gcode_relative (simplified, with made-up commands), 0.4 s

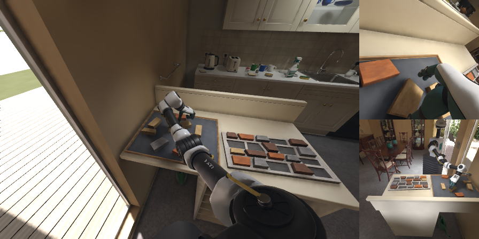R 573 -508 948, 0 0 -100, -13 -99 0, 94, tips 15 -8 124, 24 101 125, 6 102 126, -10 40 66, -21 39 60. Base. Head -38 36. Camera 80 -58 1463, 62 -50 -61, -61 -79 2

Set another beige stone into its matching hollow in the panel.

G91 G1 X-0.2 Y0.5 Z-25.7 A0.0 B0.1 C0.3 S94.5
